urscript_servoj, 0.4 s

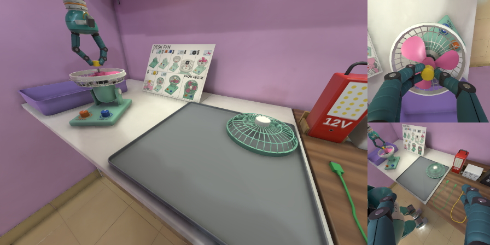R joints 34 90 29 136 123 -74 107, 308 -188 426, 39 63 -67, 79 -60 -11, 126, tips 0 -75 146, 12 74 147, -12 74 147. L joints -8 88 32 73 -95 101 166, 294 695 207, 0 0 -100, -99 -10 0, 17, tips 0 17 145, 12 -15 147, -12 -18 146. Torso joints 467. Base. Head 46 32. Camera 170 64 258, 59 61 -53, 72 -70 0
servoj([0.5996, 1.5768, 0.5050, 2.3735, 2.1544, -1.2838, 1.8686]) # right
rq_move(0) # right
set_thumb([0.000, -0.075, 0.146]) # right
set_index([0.012, 0.074, 0.147]) # right
set_middle([-0.012, 0.074, 0.147]) # right
servoj([-0.1441, 1.5412, 0.5613, 1.2815, -1.6499, 1.7636, 2.8928]) # left
rq_move(221) # left
set_thumb([0.000, 0.017, 0.145]) # left
set_index([0.012, -0.015, 0.147]) # left
set_middle([-0.012, -0.018, 0.146]) # left
set_torso([0.467])
set_base([0.000, 0.000, 0.0000])
set_head([0.8005, 0.5598])

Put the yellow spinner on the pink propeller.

servoj([-0.1490, 1.5332, 0.5653, 1.2907, -1.6567, 1.7562, 2.8969]) # left
rq_move(251) # left
set_thumb([0.000, 0.003, 0.140]) # left
set_index([0.012, -0.004, 0.142]) # left
set_middle([-0.012, -0.007, 0.143]) # left
set_base([0.000, 0.000, 0.0001])
